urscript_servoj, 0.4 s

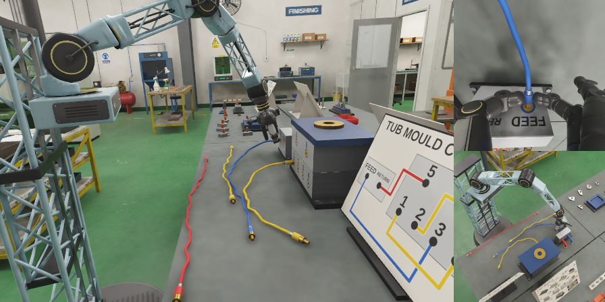R joints -16 63 7 81 145 -23 155, 868 264 67, 31 -3 -95, 26 96 6, 13, tips 0 -21 156, 30 94 176, 0 15 161, -30 106 172. Torso joints 701. Camera 260 -1000 457, 26 92 -30, 96 -29 -5
servoj([-0.2874, 1.1078, 0.1140, 1.4094, 2.5252, -0.3992, 2.7103])
rq_move(233)
set_thumb([0.000, -0.021, 0.156])
set_index([0.030, 0.094, 0.176])
set_middle([0.000, 0.015, 0.161])
set_ring([-0.030, 0.106, 0.172])
set_torso([0.701])

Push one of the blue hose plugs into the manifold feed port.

servoj([-0.5131, 1.0900, -0.1637, 1.5402, 2.4664, -0.1625, 2.9300])
rq_move(226)
set_thumb([0.000, -0.023, 0.156])
set_index([0.030, 0.104, 0.171])
set_middle([0.000, 0.017, 0.159])
set_ring([-0.030, 0.110, 0.169])
